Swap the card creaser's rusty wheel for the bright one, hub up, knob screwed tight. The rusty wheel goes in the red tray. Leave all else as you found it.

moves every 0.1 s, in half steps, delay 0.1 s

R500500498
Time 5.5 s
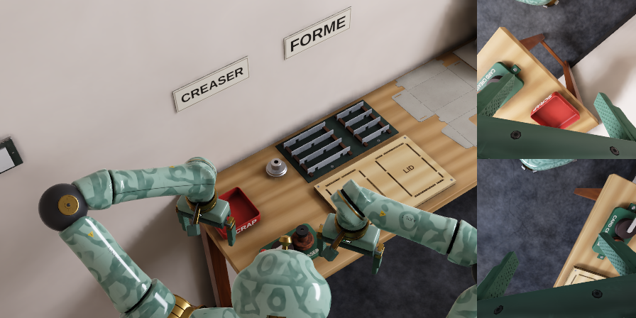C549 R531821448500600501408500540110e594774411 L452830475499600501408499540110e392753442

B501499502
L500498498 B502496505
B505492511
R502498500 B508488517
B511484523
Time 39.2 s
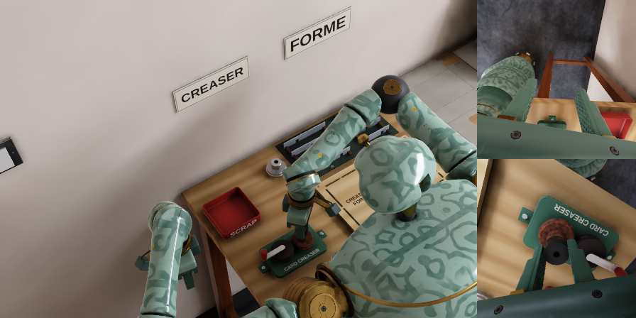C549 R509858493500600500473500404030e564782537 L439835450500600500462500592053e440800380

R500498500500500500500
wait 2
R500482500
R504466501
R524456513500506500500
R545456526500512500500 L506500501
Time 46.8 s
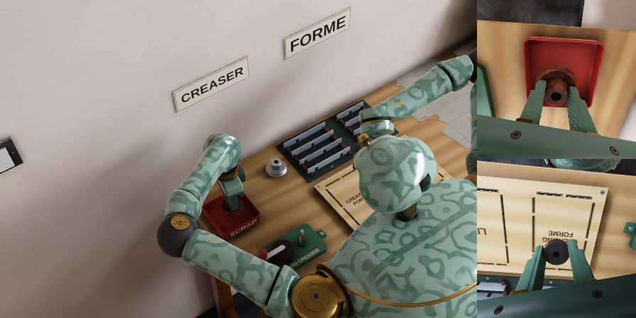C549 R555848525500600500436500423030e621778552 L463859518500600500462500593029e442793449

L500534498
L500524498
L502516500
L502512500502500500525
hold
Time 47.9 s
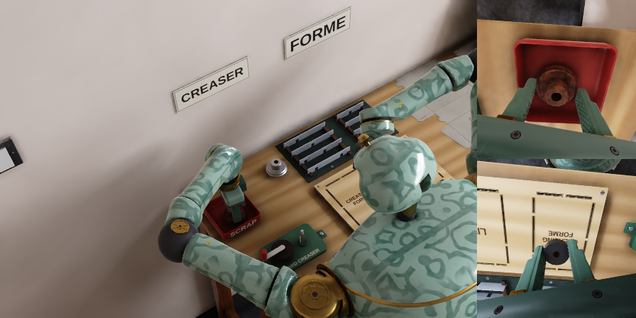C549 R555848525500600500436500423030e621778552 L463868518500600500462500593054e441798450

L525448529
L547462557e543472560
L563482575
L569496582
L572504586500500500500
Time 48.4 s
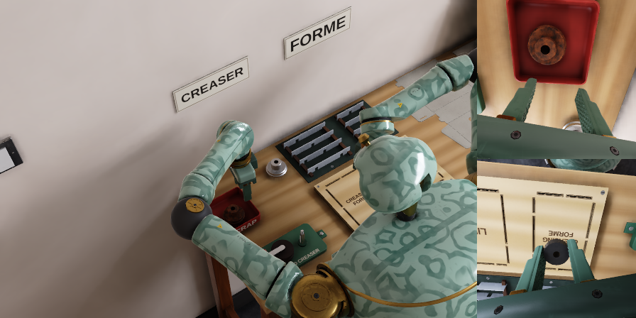C549 R555848525500600500436500423030e621778552 L472859531500600500462500593054e449792460

R500498500 L570506586
L572506586
L567504581
L555504567
L538504546
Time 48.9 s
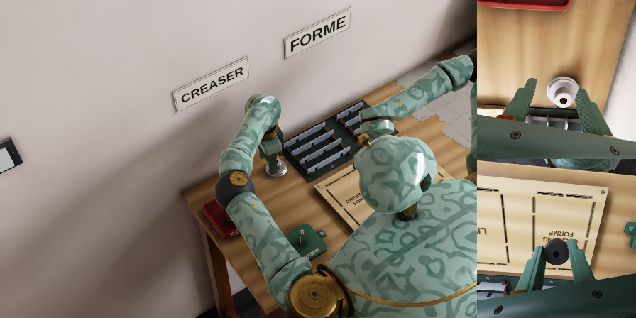C549 R555848525500600500436500423030e621778552 L491860554500600499462501593054e476799484

L518502524
hold
L500500500
hold
hold
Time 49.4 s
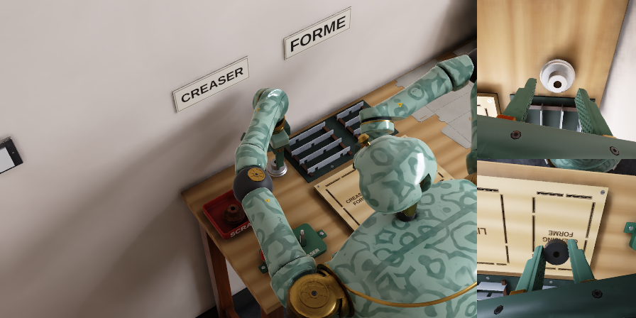C549 R555848525500600500436500423030e621778552 L493860558500600500462500593054e481800486

hold
L502518501
L503536503
L502544501
L500538500
L500522500
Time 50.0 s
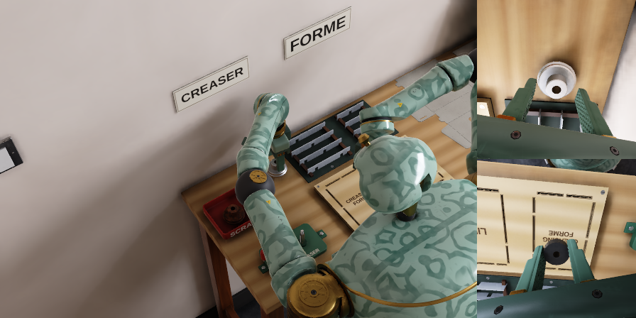C549 R555848525500600500436500423030e621778552 L493866558500600500462500593054e482804487

hold
hold
L501498498500500500460
L500498498500500500460
L500498500500500500460
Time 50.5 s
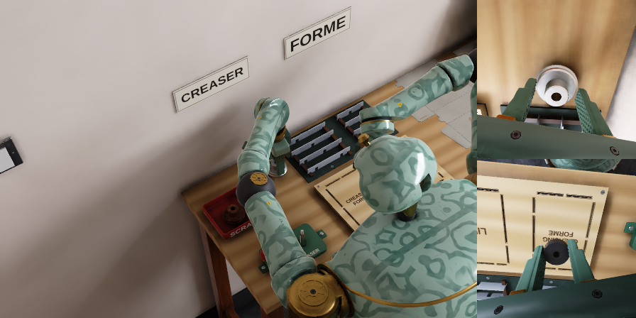C549 R555848525500600500436500423030e621778552 L493869558500600500462500593033e482806487

L500498500500500500490
L500498500500500500490
L500498498500500500490
hold
hold
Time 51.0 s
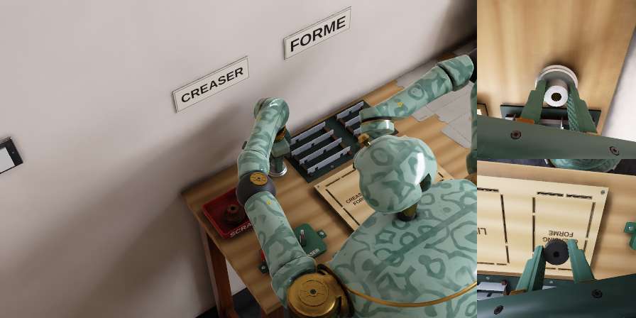C549 R555848525500600500436500423030e621778552 L493869558500600500462500593029e482806487

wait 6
L500476498
L501452496e493464496
L505430476
L511424452
L515438424
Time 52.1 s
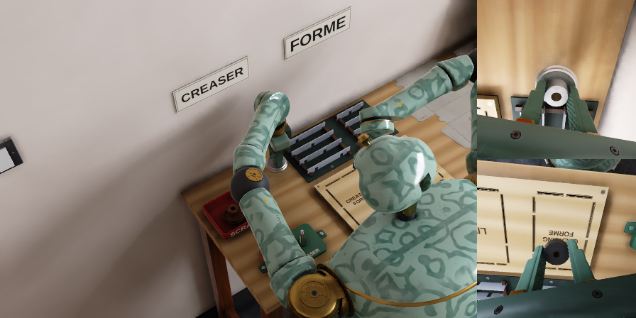C549 R555848525500600500436500423030e621778552 L494860555500600500462500593029e479800485

L518460403
L522474394
L521476392e442456446
L523476392e452454446
L523476390e461458450
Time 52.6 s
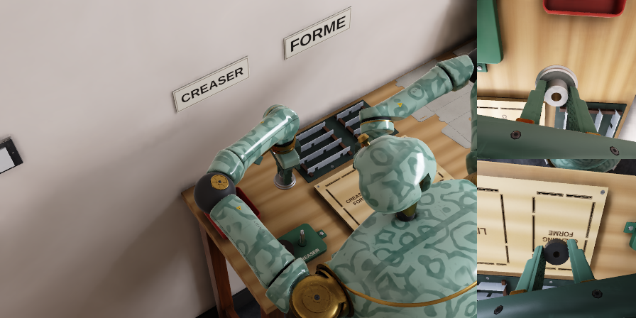C549 R555848525500600500436500423030e621778552 L499852531500600501462499593029e461786472

L521480392e466464451
L521484392e468470452
L522492394e475472455
L521498398498500500500
L518502420
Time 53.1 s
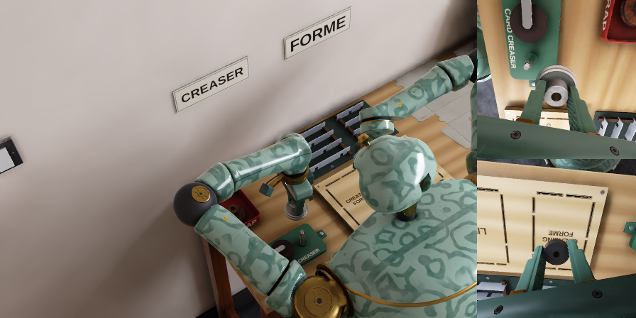C549 R555848525500600500436500423030e621778552 L505849504500600501462499592029e452777458

L513500443
L507498470
hold
hold
hold
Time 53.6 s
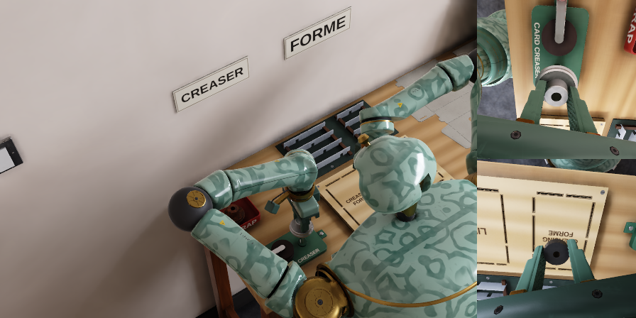C549 R555848525500600500436500423030e621778552 L508849494500600500462500592029e450775454

hold
hold
L502498500
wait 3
L501504498
L502512500
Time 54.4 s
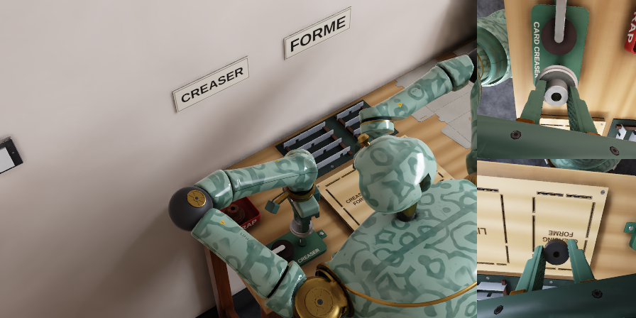C549 R555848525500600500436500423030e621778552 L508850494500600500462500593029e451775454

L500516500
L500516500
L501516498
L501514498
hold
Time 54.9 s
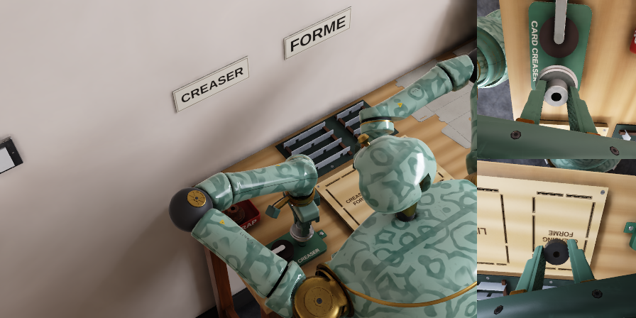C549 R555848525500600500436500423030e621778552 L508855494500600500462500593029e450778456

hold
hold
L500512498
L500528498
L500534500
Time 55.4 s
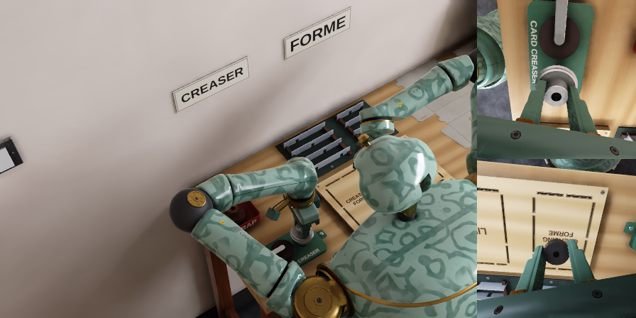C549 R555848525500600500436500423030e621778552 L508859494500600501462499593029e450781457

L500528500
L500520498
L500516498500500500525
hold
hold
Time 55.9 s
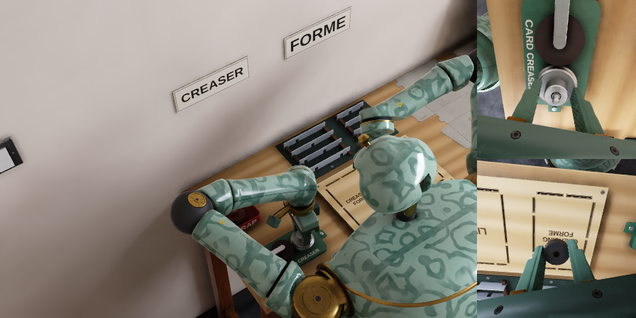C549 R555848525500600500436500423030e621778552 L508865494500600500462500593053e450785458

hold
L502496500
L500476500
R497500497 L500452498
R478498485500496500500 L495426495
R454498470502488500500 L483414490
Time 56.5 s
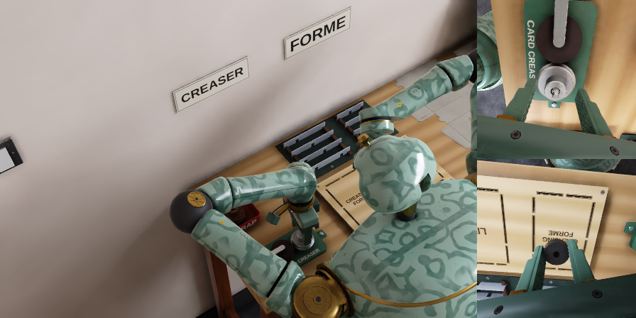C549 R555848525500600500436500423030e620778552 L508860494500600500462500592054e450781457

R429498453502482500500 L454430478
R412498443500478502500 L428458464
R405498437499476502500 L411478456
R405498437499476502500 L407488455
R405500437500474502500 L406492453
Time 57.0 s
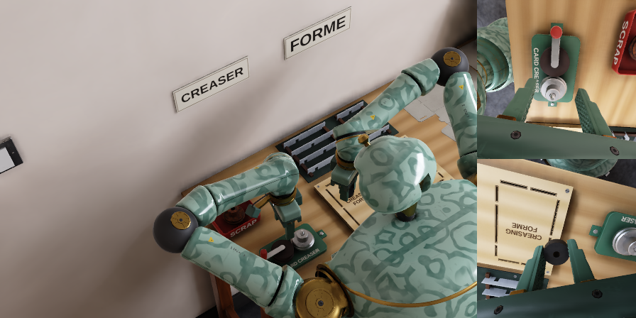C549 R537848512500600500449500414030e596776550 L495845487500600500462500593054e442775438

R405500437500474502500 L408494452
R405504439500476500500 L406494453
R415510444500478502500 L405494455500500502500
R441526461500484502500 L407494457
R468540479499492502500 L414494457
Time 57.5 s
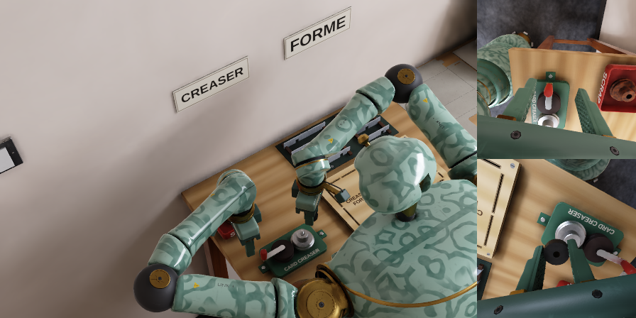C549 R513850496501600500469501405030e569777539 L470843474501600500462500593054e435784411

R488538495 L432496465
R498524500 L451498477
R502518500 L474500486
R502514500
R500508500
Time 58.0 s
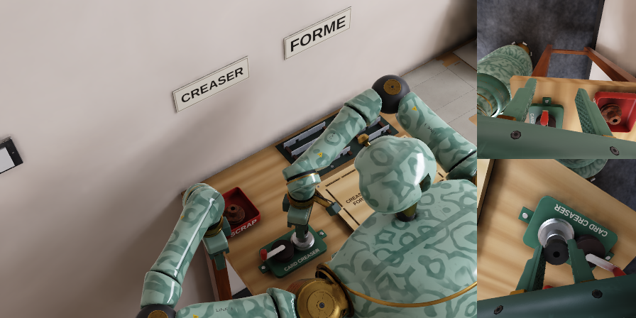C549 R509858493500600500473500404030e564783537 L455842466500600500462500593054e435791396

L500498500500500500500
hold
L500500500
R500500500500508500500
R500500500500548500500
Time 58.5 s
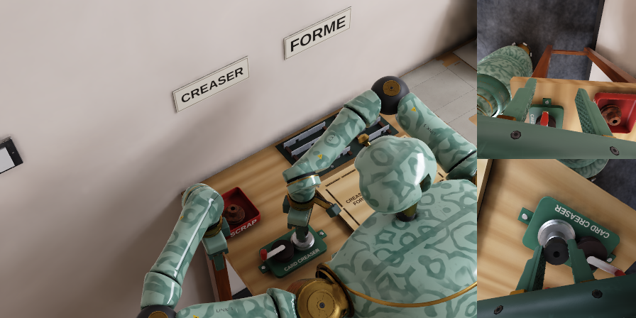C549 R509859493500600500473500404030e563783537 L455842466500600500462500593054e435791396

R500500500502592500500
R500500500502616500500
R500500500502620500500
R500500500502620500500
R500500500502622500500
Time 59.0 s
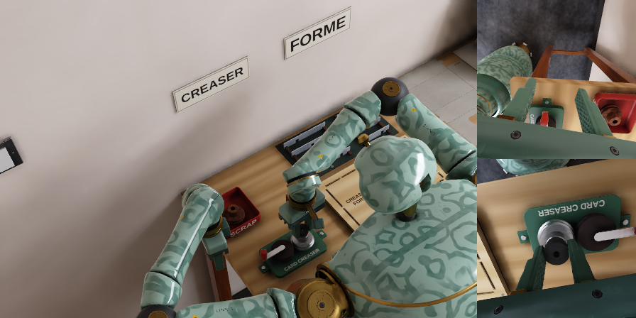C549 R509859493500600500414500449030e563785538 L455842466500600500462500593054e435791396

R500500500500620500500
R500500500500620500500
R500500500500620500500e499524506
R502502500500620500500
R502502500500622500500
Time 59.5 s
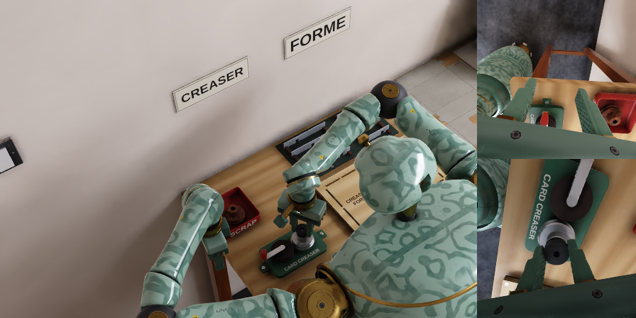C549 R509859493500600500422500562030e564791539 L455842466500600500462500593054e435791396

R502502500500620500500
R502502500500620500500
R502502500500620498500
R502502500500622498500e499532504
R502502500502622500500
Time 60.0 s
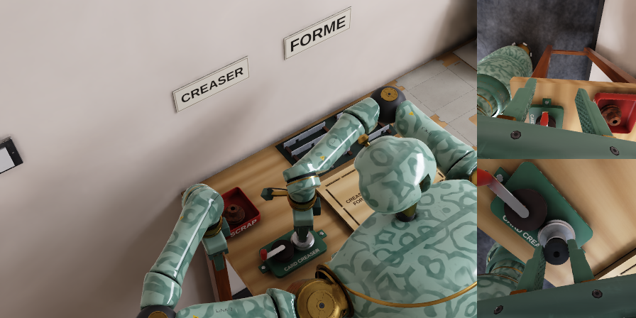C549 R509859493500600500519500598030e564797541 L455842466500600500462500593054e435791396

R502502500502620500500
R502502500500620500500
R501502498500620500500
R501502498501620498500e498536499
R501502498500620498500
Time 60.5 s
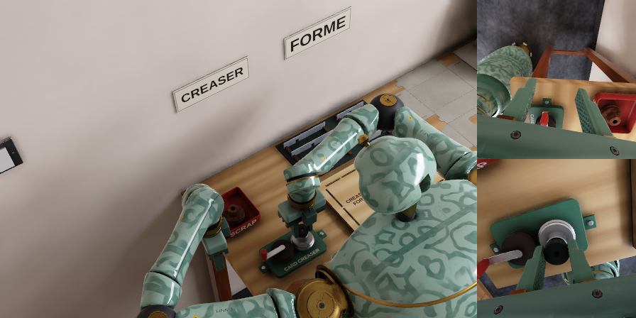C549 R509859493499600500596500528030e564805541 L455842466500600500462500593054e435791396

R501502498500620500500
R501502498500620500500
R501502498500620500500
R501502498500620500500
R501502498500604500512
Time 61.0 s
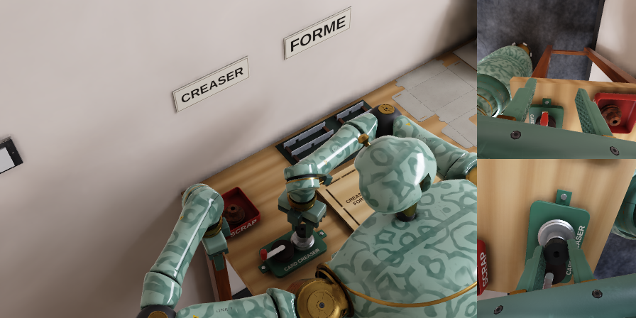C549 R509859493500600500577500436030e564812541 L455842466500600500462500593054e435791396

R501502498500524500500
R501502498500436498500
R500498500500388500500e499470502
R500498500500378500500
R502498500498378500500
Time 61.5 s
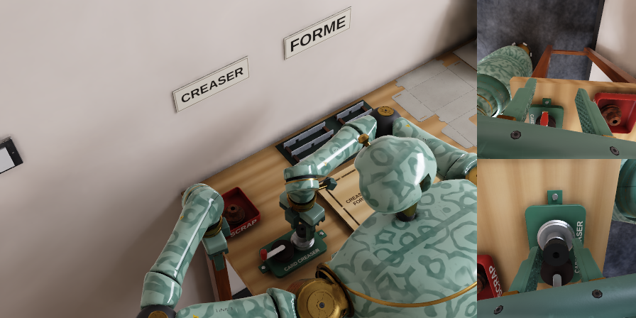C549 R509859493500600500577500436042e563812540 L455842466500600500462500593054e435791396

R500498500498378500500
R500498500500380500500
R500498500500382500500
R501498498498380500500
R501498498498380500500
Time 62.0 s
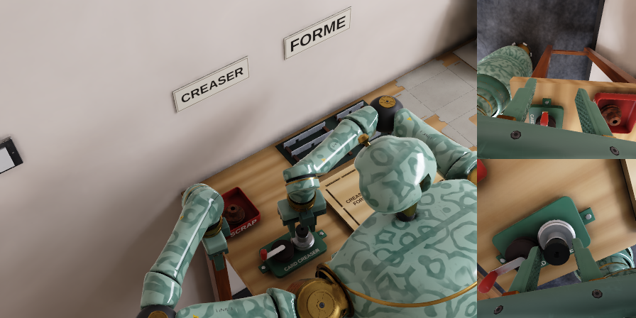C549 R509859493500600500592500539042e563802541 L455842466500600500462500593054e435791396

R502498500500380500500
R500498500500380500500e499476496
R500498500498380500500
R500498500498380500500
R500498500500380500500
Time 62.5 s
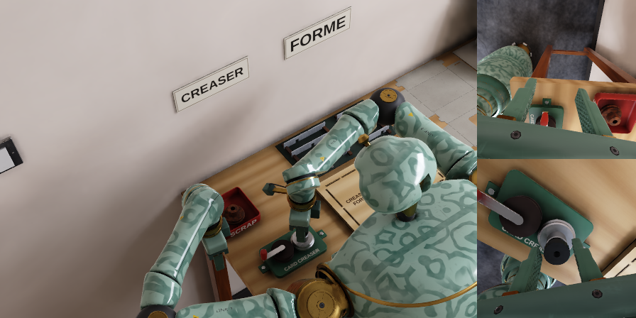C549 R509859493500600500497500600042e564794540 L455842466500600500462500593054e435791396

R501498498500380500500
R502498500498380500500
R500498500498380500500
R500498500500380500500
R500498500500380500500
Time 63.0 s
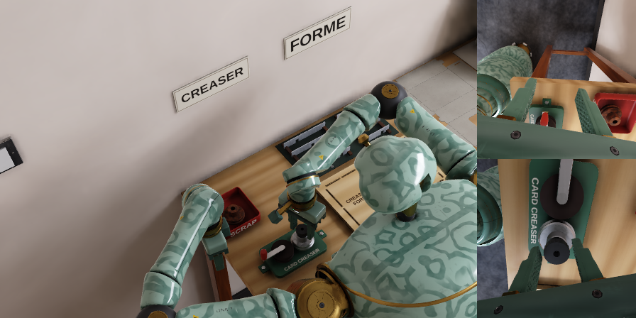C549 R509859493500600500415500553042e564789539 L455842466500600500462500593054e435791396

R502498500500380500500
R502500500498378500500
R500500498498380500500e500494498
R500498500500380500500
R500498500500380500500
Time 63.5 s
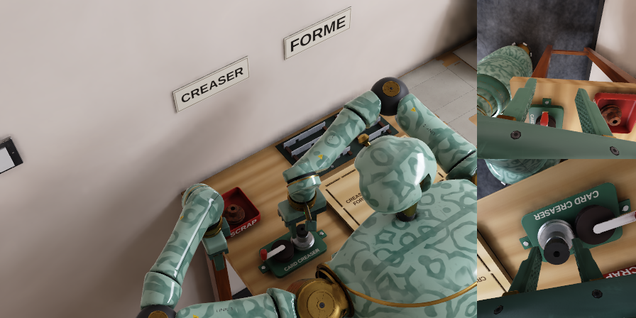C549 R509859493500600500414500449042e563785537 L455842466500600500462500593054e435791396

R502498500500388500500
R501498498500428500500
hold
hold
hold
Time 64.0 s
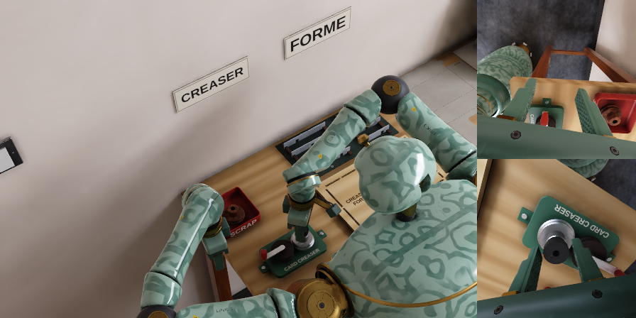C549 R509859493500600500473500404042e563782536 L455842466500600500462500593054e435791396

R502500500500548500460
R502500500500596500460
R500500500500620500460
R500500500500622500500
R500500500500622500500e499520506
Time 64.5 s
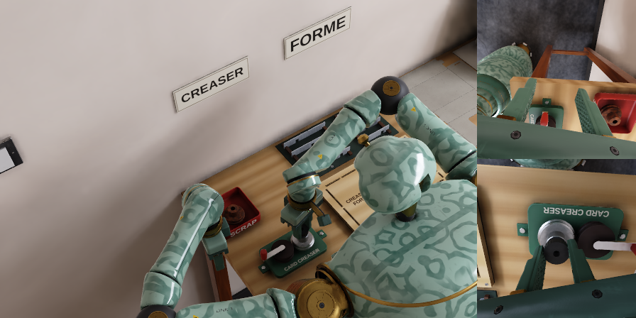C549 R509859493500600500427500432030e563784537 L455842466500600500462500593054e435791396

R500500500502620500500
R500500500502620500500
R500500500500620500500
R502500500500620500500
R502500500500620498500
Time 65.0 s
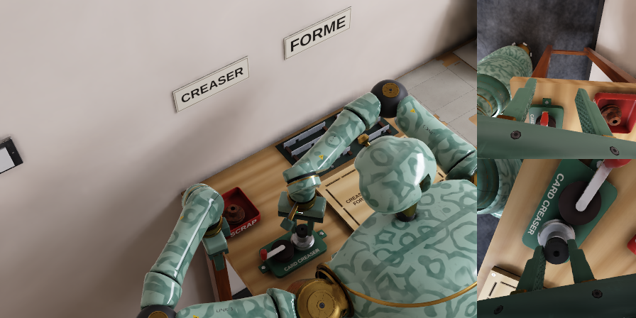C549 R509859493499600500410499544030e564789539 L455842466500600500462500593054e435791396

R502500500500620498500e499524504
R502500500501620498500
R502500500500620498500
R502500500500622500500
R502500500500622500500
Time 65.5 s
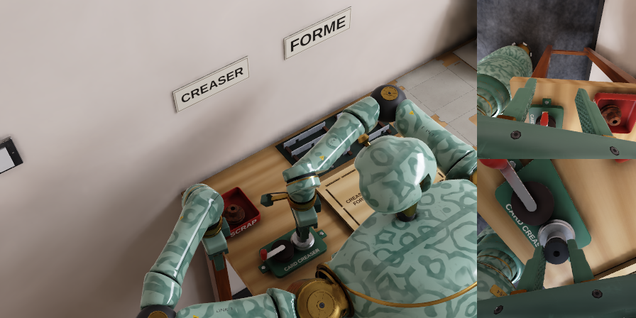C549 R509859493500600500486500599030e564793540 L455842466500600500462500592054e435791396

R502500500500620500500e499532504
R502500500502620500500
R502500500500618500500
R501500498502620500500
R501500498501620498500
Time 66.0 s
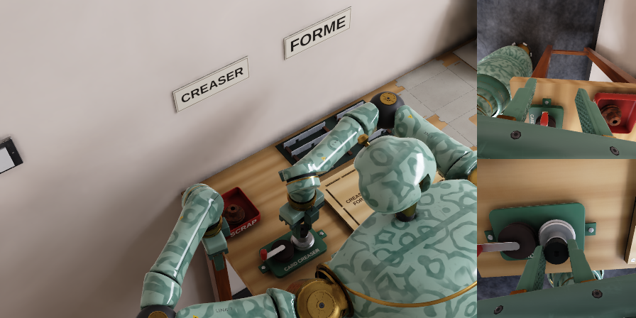C549 R509859493499600500587501549030e564802541 L455842466500600500462500593054e435791396

R501500498500620500500
R501500498500620500500e497538497
R501500498500622498500
R501500498500620498500
R501502498500618500500
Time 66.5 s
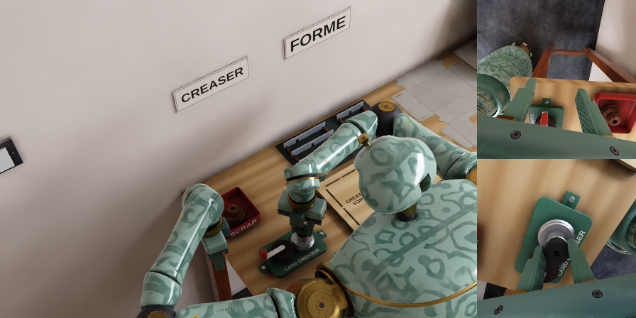C549 R509859493499600500588501453030e564809541 L455842466500600500462500593054e435791396

R501502498500604500512
R501502498500524498500
R500500500500436498500
R500498500500388500500
R500498500498380500500
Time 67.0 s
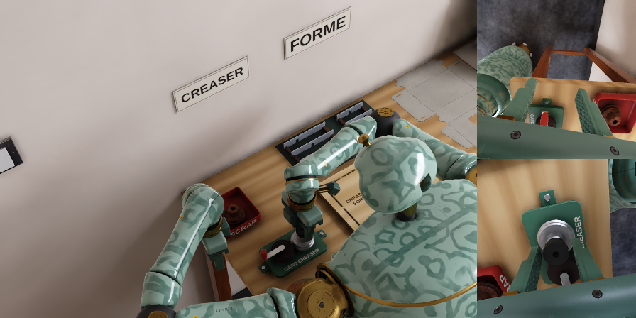C549 R509859493500600500562500422042e563812540 L455842466500600500462500593054e435791396

R502498500498380500500e500472502
R500498500498380500500
R500498500498380500500
R500498500500380500500
R501498498500382500500
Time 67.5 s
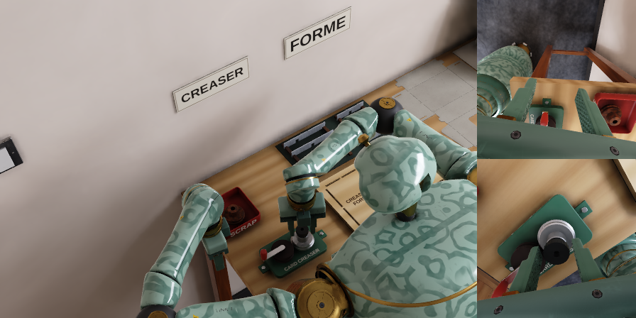C549 R509859493500600500596500530042e563802541 L455842466500600500462500593054e435791396

R501498498498380500500
R500500500498380500500
R500498500498380500500
R500498500500380500500
R502498500500380500500
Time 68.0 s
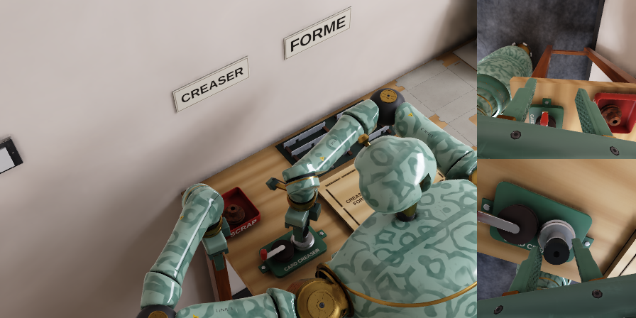C549 R509859493500600500518500598042e563794540 L455842466500600500462500593054e435791396

R502500500498378500500
R502498500498380500500
R500498500498380500500e501486498
R500498500500380500500
R500500500500380500500
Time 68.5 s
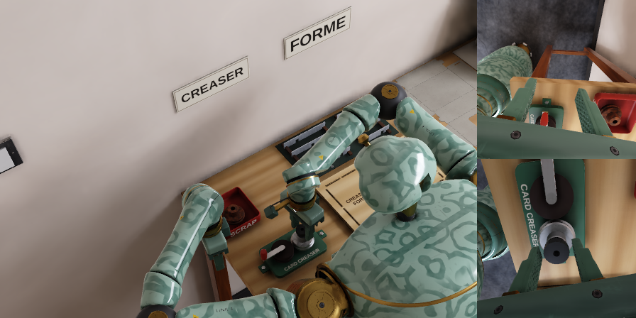C549 R509859493500600500421500562042e563789539 L455842466500600500462500593054e435791396

R500498500498380500500
R502498500498380500500
R502498500498378500500
R500500498500380500500
R500500498500380500500
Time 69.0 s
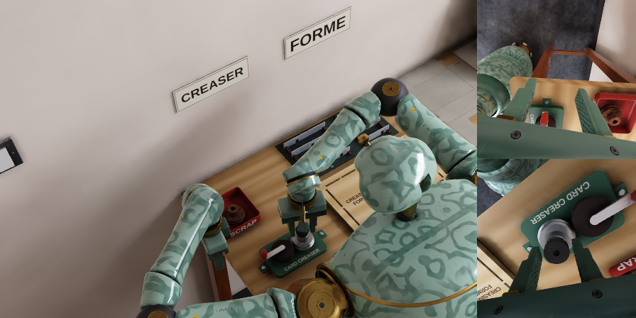C549 R509859493500600500409500458042e563784537 L455842466500600500462500593054e435791396

R500498500500382500500
R502498500500388500500
R502500500500428500500
hold
R500498500500496500500
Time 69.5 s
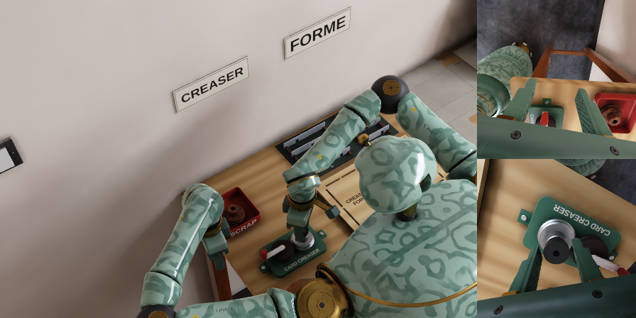C549 R509859493500600500473500404042e563782536 L455842466500600500462500593054e435791396

hold
hold
R501500498500550500460
R501500498500598500460
R502500500500620500469e499518506
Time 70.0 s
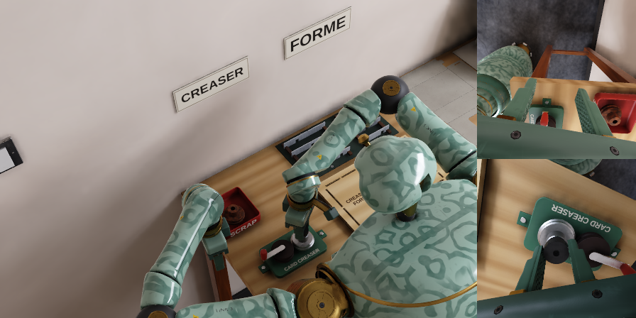C549 R509859493500600500452500412031e563782536 L455842466500600500462500593054e435791396

R501500498500620500500
R501500498500620500500
R501500498500622500500
R501500498500622500500
R501500498502620500500
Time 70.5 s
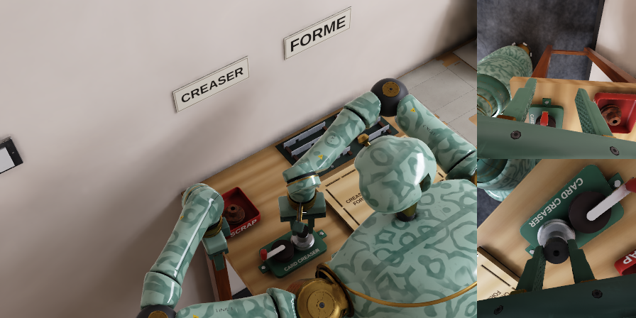C549 R509859493500600500401500513031e564787538 L455842466500600500462500593054e435791396

R501500498502620500500e499524506
R500500498500620500500
R500500498500620500500
R500500498500620500500
R500500498500620500500
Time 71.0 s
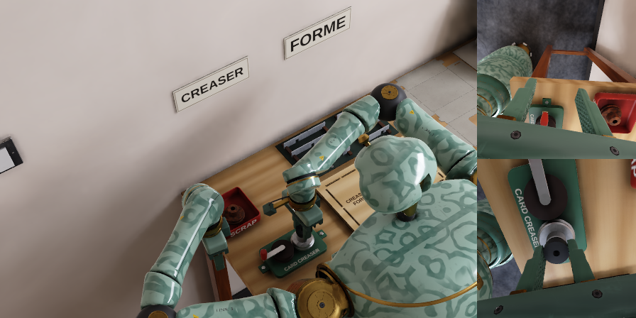C549 R509859493500600500465500594031e563792539 L455842466500600500462500593054e435791396

R500500498500622500500
R500500500500620500500
R500500500500620500500
R500500500502620500500
R500500500502622500500
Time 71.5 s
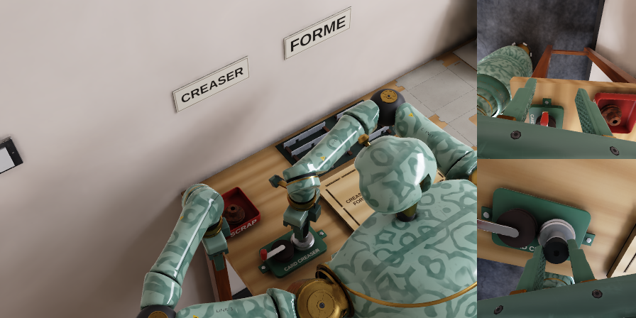C549 R509859493500600500559500581031e564797541 L455842466500600500462500593054e435791396

R500500500502622500500e499536502
R500502500502620500500
R502502500502618500500
R502502500501620498500
R502502500500620498500
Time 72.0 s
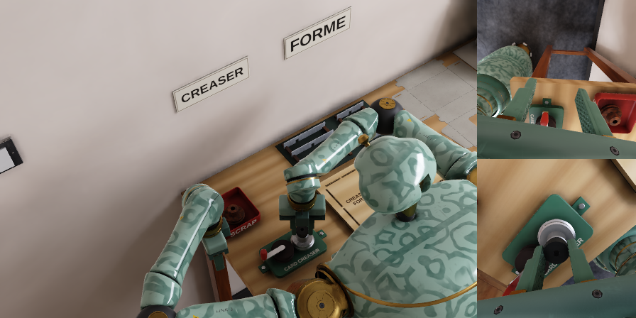C549 R509859493499600500597501474031e564807541 L455842466500600500462500593054e435791396

R502502500500620500500
R502502500500620498500
R502502500500604498512
R502502500500524500500
R502502500500436500500
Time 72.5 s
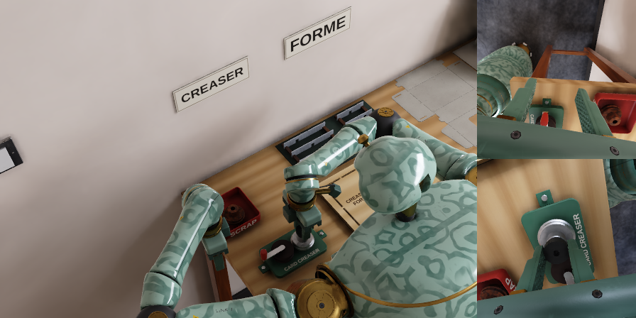C549 R509859493500600500547500412043e563814540 L455842466500600500462500593054e435791396

R502498500500388498500
R501498498500380498500e500470502
R500498498498380500500
R500500500498380500500
R500498500500382500500
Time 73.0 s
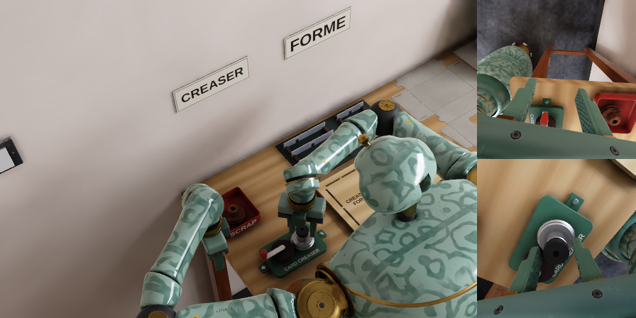C549 R509859493500600500599500487043e563807541 L455842466500600500462500593054e435791396

R501498498500380500500
R501498498498378500500
R500498500498382500500
R500498502500380500500
R500498500500380500500
